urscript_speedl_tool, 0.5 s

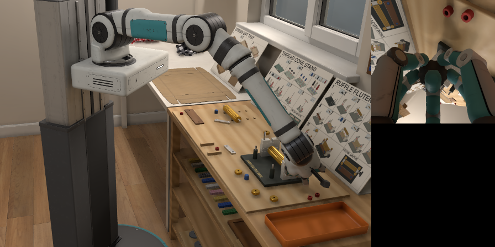R 395 690 1247, 33 64 69, -91 2 41, 32, tips 0 -24 146, 23 -8 147, 18 22 149, 11 -15 109, -27 -10 149. Base. Camera 792, 1 40 92, 100 -3 0

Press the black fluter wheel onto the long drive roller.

speedl(in_tool([0.074, -0.002, 0.055, 0.03, -0.02, 0.04]), a=5)
rq_move(227)
set_thumb([0.000, 0.000, 0.000])
set_index([0.000, 0.000, 0.000])
set_middle([0.000, 0.000, 0.000])
set_ring([0.000, 0.000, 0.000])
set_little([0.000, 0.000, 0.000])
set_base([0.000, 0.000, 0.000])
